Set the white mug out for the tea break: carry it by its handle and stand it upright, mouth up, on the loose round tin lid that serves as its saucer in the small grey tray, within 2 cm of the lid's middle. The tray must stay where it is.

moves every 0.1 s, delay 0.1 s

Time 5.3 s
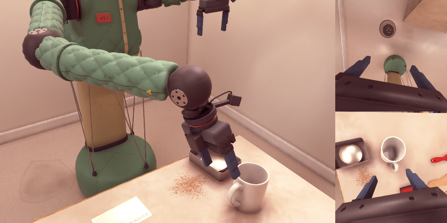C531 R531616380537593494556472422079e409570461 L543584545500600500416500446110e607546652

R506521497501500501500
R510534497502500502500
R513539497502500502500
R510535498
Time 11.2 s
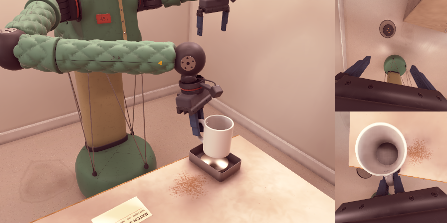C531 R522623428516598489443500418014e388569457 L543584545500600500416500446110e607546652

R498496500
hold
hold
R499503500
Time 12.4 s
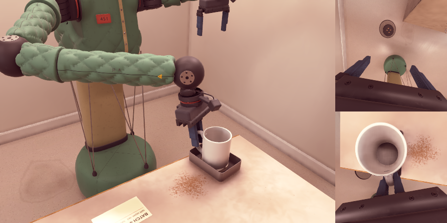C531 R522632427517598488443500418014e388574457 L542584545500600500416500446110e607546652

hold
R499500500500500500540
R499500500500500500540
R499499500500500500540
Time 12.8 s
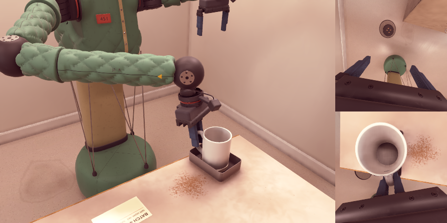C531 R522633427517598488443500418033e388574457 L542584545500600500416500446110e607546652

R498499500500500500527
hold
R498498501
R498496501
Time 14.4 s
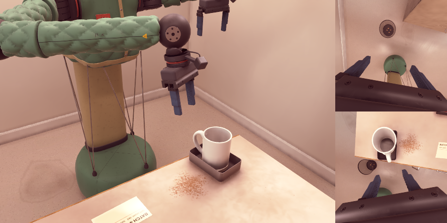C531 R513607434516598488443500418060e378561456 L543584544500600500416500446110e607546652

hold
hold
hold
hold
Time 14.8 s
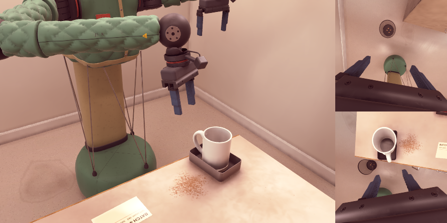C531 R513606434516598488443500418060e378561456 L542584545500600500416500446110e607546652

hold
hold
hold
hold
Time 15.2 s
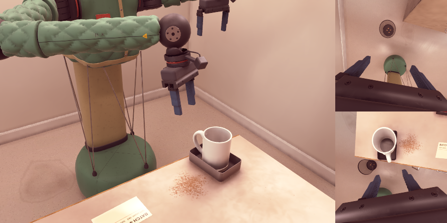C531 R513607434516598488443500418060e378561456 L543584545500600500416500446110e607546652

hold
hold
hold
hold
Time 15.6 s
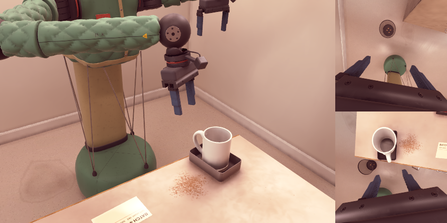C531 R513607434516598488443500418060e378561456 L542584545500600500416500446110e607546652

done
